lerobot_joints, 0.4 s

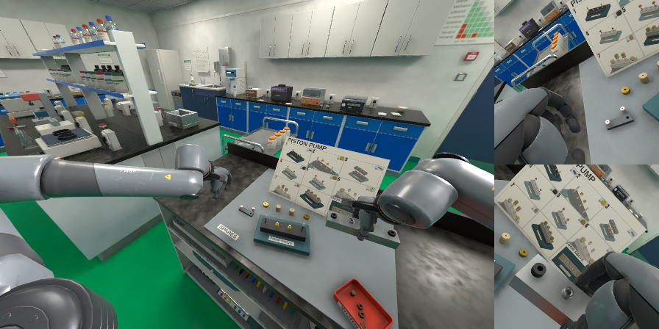R joints 63 67 -46 115 -121 86 -122, 534 -132 194, -1 -5 -100, 100 -2 -1, 35, tips 17 21 124, 26 72 125, 6 73 125, -15 72 121. L joints 94 108 -104 138 58 -49 69, 518 303 181, 1 -2 -100, -100 -8 -1, 10, tips 17 -28 108, 26 -65 109, 6 -44 75, -13 -40 67. Torso joints 606. Base. Camera 133 36 584, 78 34 -52, 40 -92 0
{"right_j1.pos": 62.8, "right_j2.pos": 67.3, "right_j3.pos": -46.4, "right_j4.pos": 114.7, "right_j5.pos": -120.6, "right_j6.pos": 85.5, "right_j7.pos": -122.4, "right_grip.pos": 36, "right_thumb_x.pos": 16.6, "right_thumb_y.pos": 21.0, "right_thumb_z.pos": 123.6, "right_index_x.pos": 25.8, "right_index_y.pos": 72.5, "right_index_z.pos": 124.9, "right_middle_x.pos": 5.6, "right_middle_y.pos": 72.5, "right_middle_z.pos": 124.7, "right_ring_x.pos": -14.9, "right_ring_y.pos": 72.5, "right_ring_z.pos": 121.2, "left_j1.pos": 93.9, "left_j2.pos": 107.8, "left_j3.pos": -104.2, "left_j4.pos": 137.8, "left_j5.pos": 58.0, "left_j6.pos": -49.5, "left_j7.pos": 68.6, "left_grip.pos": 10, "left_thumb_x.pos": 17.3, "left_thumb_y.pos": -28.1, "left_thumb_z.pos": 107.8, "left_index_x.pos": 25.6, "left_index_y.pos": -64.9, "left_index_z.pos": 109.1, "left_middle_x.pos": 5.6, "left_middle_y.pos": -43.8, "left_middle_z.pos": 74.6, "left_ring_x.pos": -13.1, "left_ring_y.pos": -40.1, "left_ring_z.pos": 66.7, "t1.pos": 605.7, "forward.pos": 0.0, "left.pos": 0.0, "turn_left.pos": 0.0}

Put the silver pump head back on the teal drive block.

{"right_j1.pos": 69.7, "right_j2.pos": 51.3, "right_j3.pos": -52.7, "right_j4.pos": 107.0, "right_j5.pos": -126.8, "right_j6.pos": 88.6, "right_j7.pos": -119.0, "right_grip.pos": 21, "right_thumb_x.pos": 23.8, "right_thumb_y.pos": 73.0, "right_thumb_z.pos": 96.5, "right_index_x.pos": 23.8, "right_index_y.pos": 42.4, "right_index_z.pos": 113.9, "right_middle_x.pos": 5.6, "right_middle_y.pos": 53.5, "right_middle_z.pos": 117.0, "right_ring_x.pos": -16.9, "right_ring_y.pos": 66.4, "right_ring_z.pos": 119.9, "left_j1.pos": 92.4, "left_j2.pos": 108.7, "left_j3.pos": -104.8, "left_j4.pos": 137.8, "left_j5.pos": 55.8, "left_j6.pos": -49.8, "left_j7.pos": 70.9, "left_grip.pos": 11, "left_thumb_x.pos": 17.4, "left_thumb_y.pos": -28.1, "left_thumb_z.pos": 107.8, "left_index_x.pos": 26.0, "left_index_y.pos": -65.3, "left_index_z.pos": 109.0, "left_middle_x.pos": 5.6, "left_middle_y.pos": -44.2, "left_middle_z.pos": 75.0, "left_ring_x.pos": -13.1, "left_ring_y.pos": -40.1, "left_ring_z.pos": 66.8, "t1.pos": 606.0, "forward.pos": 0.0, "left.pos": 0.0, "turn_left.pos": 0.0}
